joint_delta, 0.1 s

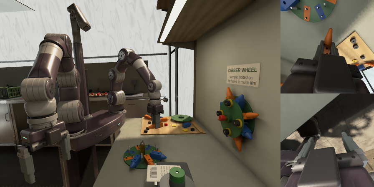R joints 52 -14 34 113 0 47 -52, 230 -402 147, 1 -1 -100, 0 -100 1, 94. L joints -15 6 26 108 -1 40 -112, 383 104 105, 1 1 -100, -79 61 0, 24. Torso joints 615. Base. Camera 637 -619 403, -43 89 -15, 90 43 -4

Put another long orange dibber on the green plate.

R501500500500501500498500 L396504495491510512575476 B500500500
